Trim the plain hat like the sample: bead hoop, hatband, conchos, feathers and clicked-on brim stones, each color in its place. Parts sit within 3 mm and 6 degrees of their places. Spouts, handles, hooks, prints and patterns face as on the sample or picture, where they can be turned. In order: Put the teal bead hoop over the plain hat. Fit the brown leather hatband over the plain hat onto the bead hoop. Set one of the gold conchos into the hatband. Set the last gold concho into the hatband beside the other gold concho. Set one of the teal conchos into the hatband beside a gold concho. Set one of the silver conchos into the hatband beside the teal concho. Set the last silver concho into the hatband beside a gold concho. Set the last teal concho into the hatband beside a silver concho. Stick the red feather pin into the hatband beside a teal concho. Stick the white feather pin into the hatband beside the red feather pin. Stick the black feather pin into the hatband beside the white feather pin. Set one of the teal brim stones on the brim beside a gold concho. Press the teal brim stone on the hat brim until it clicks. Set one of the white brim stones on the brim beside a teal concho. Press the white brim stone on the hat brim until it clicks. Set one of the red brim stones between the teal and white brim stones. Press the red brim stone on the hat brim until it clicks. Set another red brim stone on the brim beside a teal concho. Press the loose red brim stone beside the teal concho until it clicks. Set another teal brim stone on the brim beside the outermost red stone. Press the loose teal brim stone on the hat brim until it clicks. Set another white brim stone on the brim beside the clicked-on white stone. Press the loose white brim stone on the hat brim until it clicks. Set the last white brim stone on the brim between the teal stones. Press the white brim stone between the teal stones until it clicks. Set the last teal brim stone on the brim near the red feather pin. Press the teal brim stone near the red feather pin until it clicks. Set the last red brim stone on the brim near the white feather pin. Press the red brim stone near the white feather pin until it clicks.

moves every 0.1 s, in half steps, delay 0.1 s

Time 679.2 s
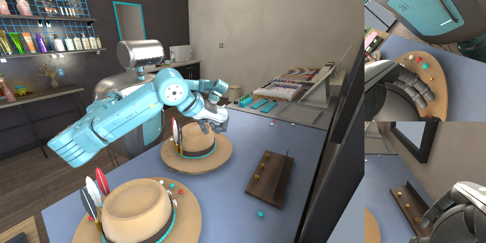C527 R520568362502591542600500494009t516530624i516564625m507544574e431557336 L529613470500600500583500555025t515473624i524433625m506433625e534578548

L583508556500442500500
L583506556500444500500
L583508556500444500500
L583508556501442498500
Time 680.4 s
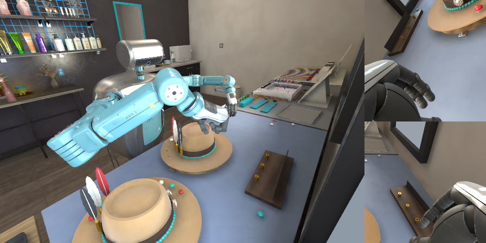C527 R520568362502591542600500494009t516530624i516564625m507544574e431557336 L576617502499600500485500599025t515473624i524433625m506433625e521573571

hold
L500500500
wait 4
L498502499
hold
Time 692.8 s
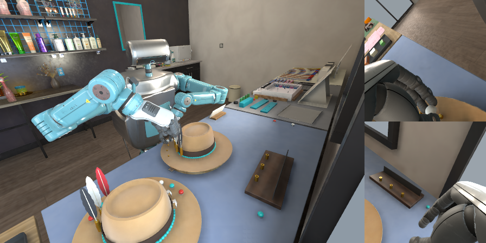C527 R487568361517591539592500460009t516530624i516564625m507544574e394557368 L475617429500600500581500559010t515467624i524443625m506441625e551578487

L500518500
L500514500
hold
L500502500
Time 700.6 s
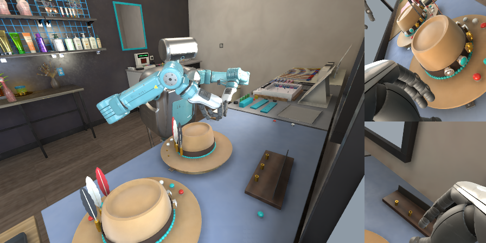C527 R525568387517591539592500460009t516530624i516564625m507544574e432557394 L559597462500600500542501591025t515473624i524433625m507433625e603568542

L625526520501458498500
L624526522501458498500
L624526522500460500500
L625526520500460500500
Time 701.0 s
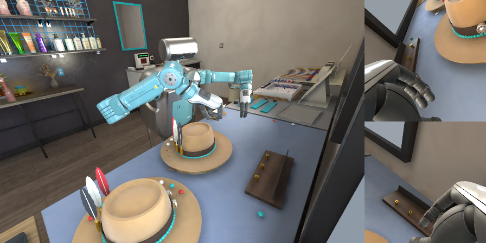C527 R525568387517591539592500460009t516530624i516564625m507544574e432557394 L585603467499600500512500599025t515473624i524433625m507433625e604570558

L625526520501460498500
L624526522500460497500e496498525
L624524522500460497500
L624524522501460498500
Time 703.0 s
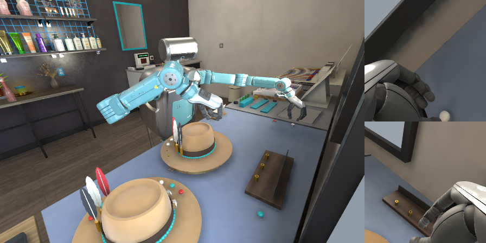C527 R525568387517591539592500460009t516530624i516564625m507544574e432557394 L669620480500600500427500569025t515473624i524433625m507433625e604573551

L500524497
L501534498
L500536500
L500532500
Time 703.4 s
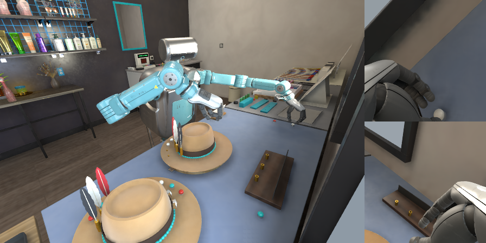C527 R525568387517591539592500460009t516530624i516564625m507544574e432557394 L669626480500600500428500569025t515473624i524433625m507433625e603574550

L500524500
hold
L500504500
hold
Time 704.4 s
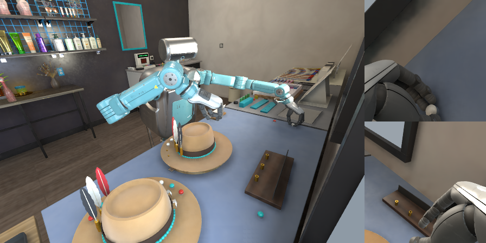C527 R525568387517591539592500460009t516530624i516564625m507544574e432557394 L669630480500600500428500569015t515468624i524439625m507438625e603577550

Lt500501500i500505500m500501500
Lt500498499i500501499m500502499
Lt501492498i499502499m499504498
Lt501487496i499503498m499505497
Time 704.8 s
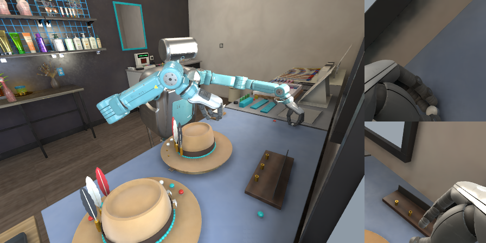C527 R525568387517591539592500460009t516530624i516564625m507544574e432557394 L669630480500600500428500569013t515469624i524442625m507440625e603577550

Lt501490497m500504498
Li499504499
Lm500505499
L498490499i499505499
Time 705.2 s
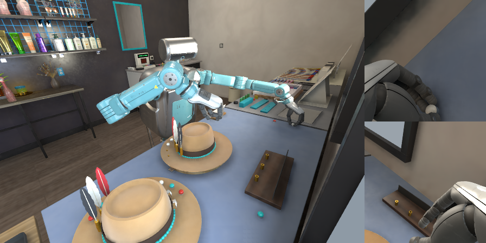C527 R525568387517591539592500460009t516530624i516564625m507544574e432557394 L669630480500600500428500569011t516466624i524441625m507440625e603577550

L498474499m499505498
L484462498500506500500
L456460494500516500500t500491497i499505498m500505497
L426466491500526500500m500505498
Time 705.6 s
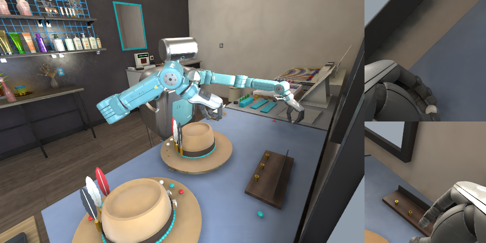C527 R525568387517591539592500460009t516530624i516564625m507544574e432557394 L666624479500600500430500571010t516466624i524442626m506441625e603575551

L400476489500536500500t500489497i499505498
L382484486500544500500t501488497i499506498m500506498e499494554
L374484484500548503500e496492545
L369482483500548503500e496492535
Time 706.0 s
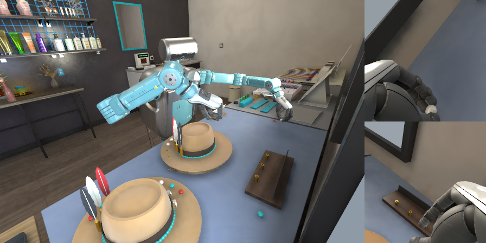C527 R525568387517591539592500460009t516530624i516564625m507544574e432557394 L645619477501600500452501588010t515466624i524442625m506441625e603574563

L369484483500548503500
L369486483502548501500
L369484483500548503500
L369482483499550502500
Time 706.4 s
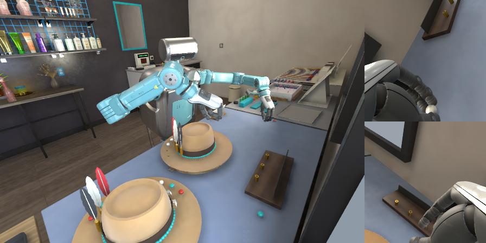C527 R525568387517591539592500460009t516530624i516564625m507544574e432557394 L617615474501600500484500599010t515466624i524442625m507441626e603573568

L368482482499550502500
L368484482500548503500
L371484482502548501500
L371482482502548501500e505496451
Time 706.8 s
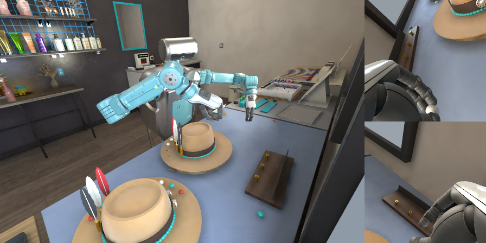C527 R525568387517591539592500460009t516530624i516564625m507544574e432557394 L589612470500600500520500598010t515466624i524442625m507441626e603574565

L369482483500548503500e504494442
L371484485499548502500
L372484483500548500500
L371482482502548501500
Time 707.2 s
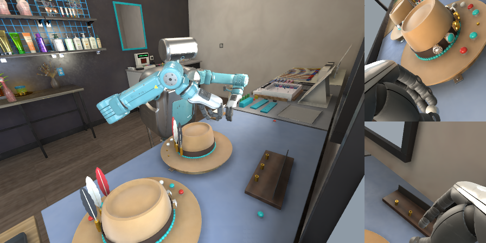C527 R525568387517591539592500460009t516530624i516564625m507544574e432557394 L562608467501600500553500585010t515466624i524442625m507441626e604573553

L371482482502548501500
L371484485499548502500
L371486485499546502500e466492396
L374492484499546502500
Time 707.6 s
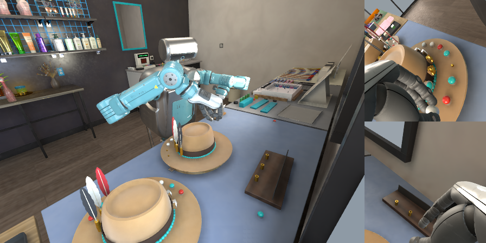C527 R525568387517591539592500460009t516530624i516564625m507544574e432557394 L534604464500600500579500561010t515466624i524442625m507441626e600573532

L379504484500544500500
L395520486502538501500
L420538489500530503500
L449546494499520502500
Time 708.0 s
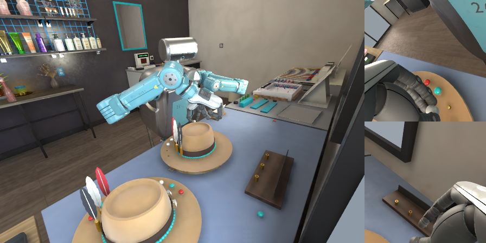C527 R525568387517591539592500460009t516530624i516564625m507544574e432557394 L510607461500600501594499535010t515466624i524442625m507441626e589573511

L477544497
L493530500
hold
L500502500
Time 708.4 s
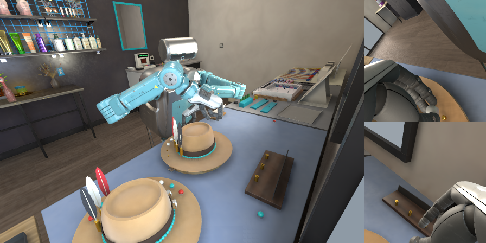C527 R525568387517591539592500460009t516530624i516564625m507544574e432557394 L505614460500600500596500529010t515466624i524442625m507441626e584579507

hold
hold
L502512501
L502524501
L502526501
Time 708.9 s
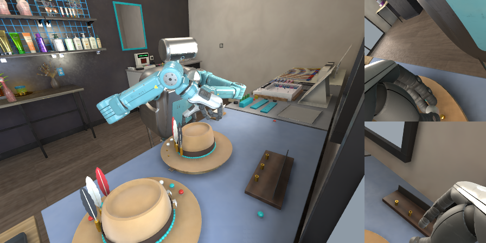C527 R525568387517591539592500460009t516530624i516564625m507544574e432557394 L505616460500600500596500529010t515466624i524442625m507441626e584579507

L503522500
L503518500
L500514500
L500508500
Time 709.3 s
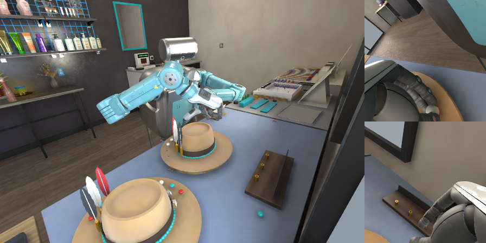C527 R525568387517591539592500460009t516530624i516564625m507544574e432557394 L505621461500600500596500529010t515466624i524442625m507441626e584582509

hold
L500502500
hold
Lt500491498i499504499m499505498
Lt500497499i500501499m500502499
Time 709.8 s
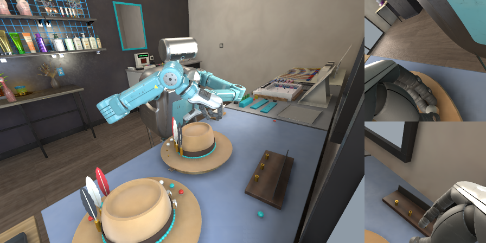C527 R525568387517591539592500460009t516530624i516564625m507544574e432557394 L505621461500600500596500529010t515466624i524442625m507441625e584583509

Lt500501500i500499500m500499500
Lt500501500i500499500m500498500
Lt500501500i500498500m500498500
Lt500502500i500497500m500497500
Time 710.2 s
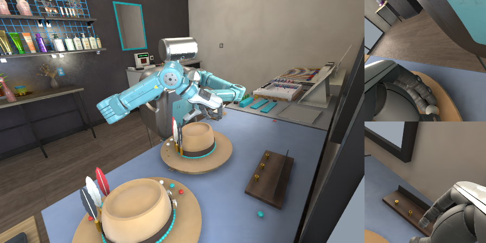C527 R525568387517591539592500460009t516530624i516564625m507544574e432557394 L505621461500600500596500529013t515468624i524441625m506440625e584583509

hold
Li500498500m500498500
L500498500
L500488500i500499500
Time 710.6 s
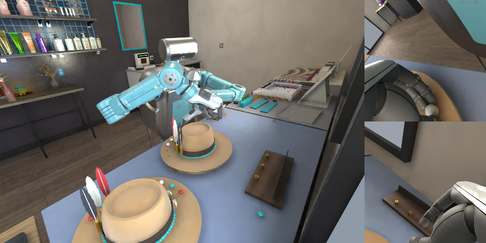C527 R525568387517591539592500460009t516530624i516564625m507544574e432557394 L505621461500600500596500529018t515470624i524438625m506437625e584583509

L498478499
L497482500
hold
hold
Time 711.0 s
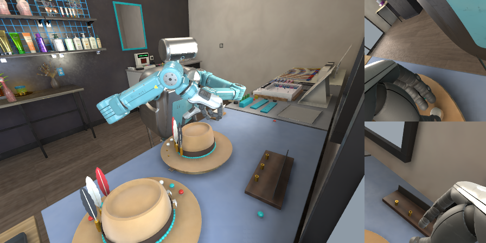C527 R525568387517591539592500460009t516530624i516564625m507544574e432557394 L505618461500600500596500529018t515470624i524437625m506436625e584581508

hold
Lt500495500i500504500m500505500
hold
Lt500495500i500505500m500506500
Lt500496500i500505500m500506500
Lt500496500i500505500m500506500
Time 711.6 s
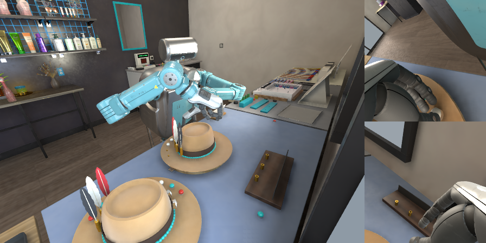C527 R525568387517591539592500460009t516530624i516564625m507544574e432557394 L505618461500600500596500529009t515465624i524441625m506441626e584581508

Lt500496500i500505500m500506500
Lt500496500i499505500m500502500
Lt500495500i499504500m500500499
L500504500t500496499i499502499m500504498
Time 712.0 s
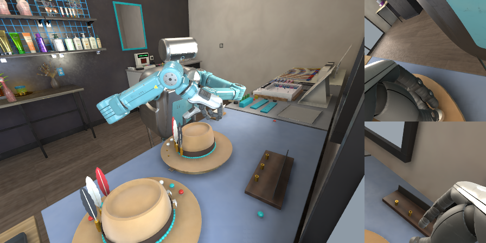C527 R525568387517591539592500460009t516530624i516564625m507544574e432557394 L505618460500600500596500529000t515461624i524447626m507447626e584581508

L500512500t500495498i499502499m499506498
L500520500
L502526501
L503528502m500504498e502506504
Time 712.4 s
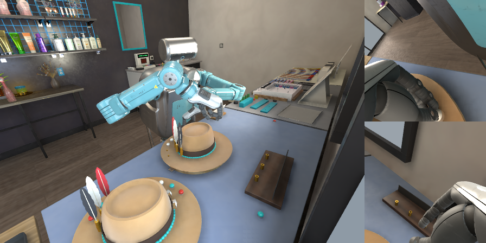C527 R525568387517591539592500460009t516530624i516564625m507544574e432557394 L505619460500600499596501529000t515461624i523449625m506448626e584582508

hold
hold
hold
Rt500499501i500502501 L503526502503502500500
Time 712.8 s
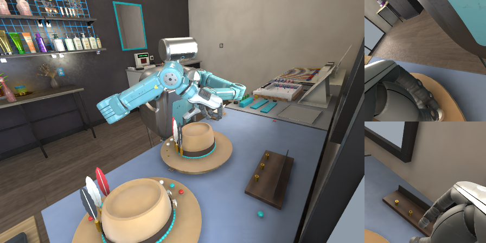C527 R525568387517591539592500460009t516530624i516564625m507544574e432557394 L505619460500600499596501529000t516461624i523449625m506447625e585581508

Rt499490502i500513502m499501510
Rt499476502i501526502m498513533
Rt500466500i504533499m497540547
Rt501469497i507527497m500559537
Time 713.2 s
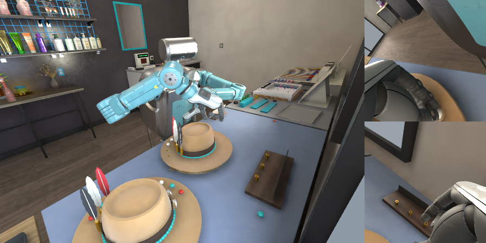C527 R525568387517591539592500460038t515514627i516584628m505549599e432557394 L505619460500600499596501528000t516461624i523449625m506447625e585581508

Rt501481496i507516496m502543515
Ri504507498m503525501
Rm501510499
hold
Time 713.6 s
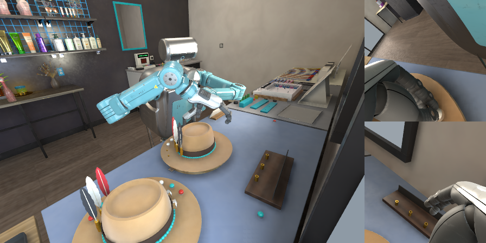C527 R525568387517591539592500460096t515489623i523606624m506603625e432557394 L505619460500600499596501528000t516461624i523449625m506447625e585581508

hold
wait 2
Rt500511501i500495501m500494500 L500510503t500495498i500500499m500503499
Rt500516501i500489501m500489500 L503490502t500502499i501494500m500497500
Rt499516501i500487501m500487500 L512466504503494500500t499510500i502485501m500489500
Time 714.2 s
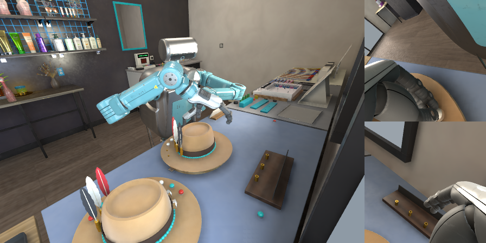C527 R525568387517591539592500460093t516495624i523602625m506602625e432557394 L505619460500600500596500528000t516460624i523449625m506447625e584581508

Rt499514500i501488500m500487500 L525446507503488502500t499514501i501486501m500486500
Rt500514500i501488500m500488500 L553448510505476504500
Rt500513500i500489500m500488500 L580456513508464503500
Rt500512500i500488500m500488500 L602458518511454506500
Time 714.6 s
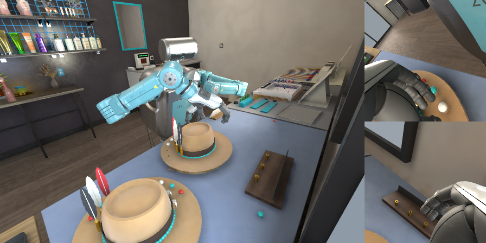C527 R525568387517591539592500460057t515513624i524585625m506586625e432557394 L513609462499600502591500541023t515472624i524434626m506434625e589576512

Rt500510500i500488500m500488500 L614456522512448507500
Rt500508500i500488500m500488500 L620454521511446508500
Rt500499500i500499500m500499500 L621454522510446510500e536472601
Rt501504499i500497499m500498499 L621454522510446510500e530470603
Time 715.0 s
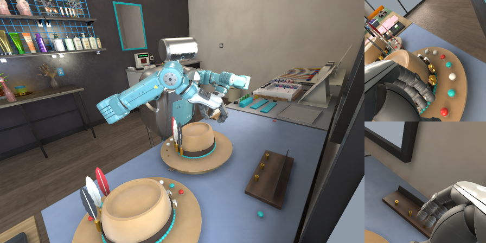C527 R525568387517591539592500460031t515525624i524571626m506571625e432557394 L537599466490599508570501572025t515473624i524434626m506433625e600572531

Rt500502500i500496500m500496500 L620452524509446512500
Rt500501500i500497500m500498500 L620452524507446510500
Rt500505499i499496499m500497499 L623454523506446512500
Rt500498500i500499500m500501500 L622454525505446514500
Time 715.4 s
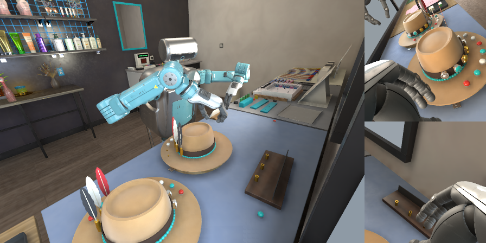C527 R525568387517591539592500460028t515526624i524568625m506569625e432557394 L563589471479597508536501593025t515473624i524434626m506433625e604566552

Rt500503500i500498500m500498500 L622454525503446512500
Rt500499501i500500501m500500501 L622454525502446511500
Rt500501500 L619456525500446513500e494478548
Rt500506499i500496499m500497499 L612456525499450512500
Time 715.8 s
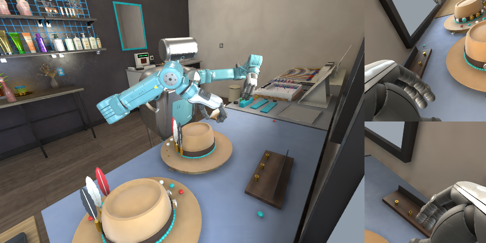C527 R525568387517591539592500460025t515527624i524567626m506568625e432557394 L589579476467595498496500600025t515473624i524434626m506433625e604563566

Rt500499500i500499500m500498500 L606460523497454510500
Ri500501500 L588468519498460509500
L569474515498468506500
L550480510498478503500
